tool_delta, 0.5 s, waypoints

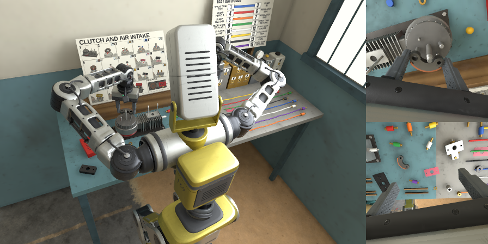R 187 699 1019, -5 100 7, 81 0 59, 110. L -182 808 906, 0 100 -1, -100 0 4, 60. Base. Camera 1696, 7 68 73, 99 -10 0

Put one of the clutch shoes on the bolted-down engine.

R500500500 L501501505500500500490 B500500500
